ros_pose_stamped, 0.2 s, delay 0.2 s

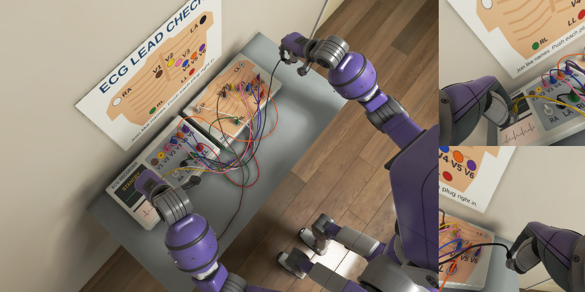R 618 -329 164, 12 -2 -99, 95 -29 12, 1, tips 13 36 124, 16 57 125, 7 45 63, -10 43 56. L 643 257 160, 4 0 -100, -100 -7 -4, 1, tips 14 -34 124, 17 -56 126, 7 -45 63, -10 -43 56. Base. Camera 401 243 1054, 20 -21 -96, -75 -66 -1
right_pose: {position: {x: 0.6183, y: -0.3293, z: 0.1639}, orientation: {x: 0.804, y: 0.592, z: 0.042, w: 0.044}}
right_gripper: {position: 0.0006}
right_thumb: {thumb_x: 0.0127, thumb_y: 0.0355, thumb_z: 0.1237}
right_index: {index_x: 0.0160, index_y: 0.0571, index_z: 0.1249}
right_middle: {middle_x: 0.0068, middle_y: 0.0451, middle_z: 0.0627}
right_ring: {ring_x: -0.0099, ring_y: 0.0434, ring_z: 0.0559}
left_pose: {position: {x: 0.6429, y: 0.2568, z: 0.1596}, orientation: {x: -0.731, y: 0.682, z: -0.013, w: 0.013}}
left_gripper: {position: 0.0015}
left_thumb: {thumb_x: 0.0139, thumb_y: -0.0343, thumb_z: 0.1243}
left_index: {index_x: 0.0165, index_y: -0.0564, index_z: 0.1260}
left_middle: {middle_x: 0.0068, middle_y: -0.0451, middle_z: 0.0627}
left_ring: {ring_x: -0.0099, ring_y: -0.0428, ring_z: 0.0559}
base: {forward: 0.0000, left: 0.0000, turn_left: 0.000}

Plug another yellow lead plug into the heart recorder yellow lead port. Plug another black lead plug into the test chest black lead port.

right_pose: {position: {x: 0.6821, y: -0.3106, z: 0.1578}, orientation: {x: 0.820, y: 0.552, z: 0.147, w: -0.047}}
right_gripper: {position: 0.0002}
right_thumb: {thumb_x: 0.0157, thumb_y: 0.0520, thumb_z: 0.1183}
right_index: {index_x: 0.0190, index_y: 0.0416, index_z: 0.1190}
right_middle: {middle_x: 0.0063, middle_y: 0.0451, middle_z: 0.0636}
right_ring: {ring_x: -0.0099, ring_y: 0.0435, ring_z: 0.0560}
left_pose: {position: {x: 0.6860, y: 0.2233, z: 0.1545}, orientation: {x: -0.724, y: 0.675, z: -0.114, w: -0.090}}
left_gripper: {position: 0.0000}
left_thumb: {thumb_x: 0.0154, thumb_y: -0.0483, thumb_z: 0.1198}
left_index: {index_x: 0.0180, index_y: -0.0430, index_z: 0.1213}
left_middle: {middle_x: 0.0068, middle_y: -0.0451, middle_z: 0.0626}
left_ring: {ring_x: -0.0099, ring_y: -0.0428, ring_z: 0.0558}
base: {forward: 0.0001, left: 0.0001, turn_left: 0.000}
